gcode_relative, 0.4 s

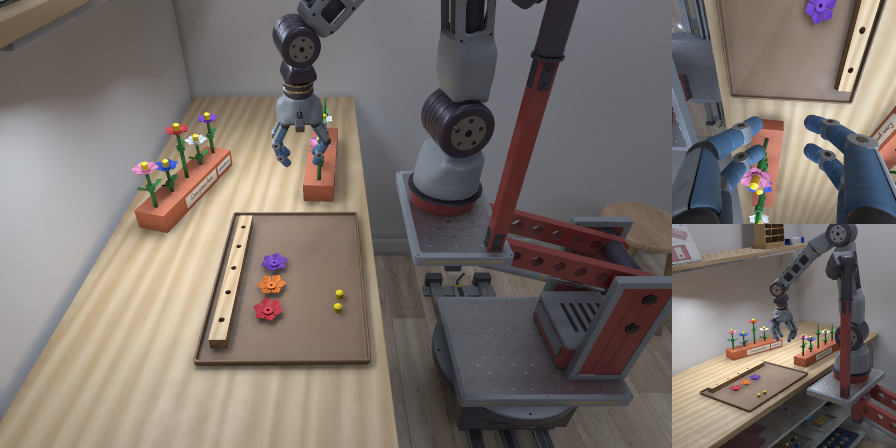R 640 37 173, 1 -12 -99, 100 9 0, 45, tips 18 -31 146, 18 31 147, -18 31 147, -18 -31 146. Base. Camera 576 927 658, -1 -80 -60, -100 1 1

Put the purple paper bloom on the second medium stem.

G91 G1 X24.2 Y77.5 Z-39.5 A3.3 B-0.1 C7.6 S45.7
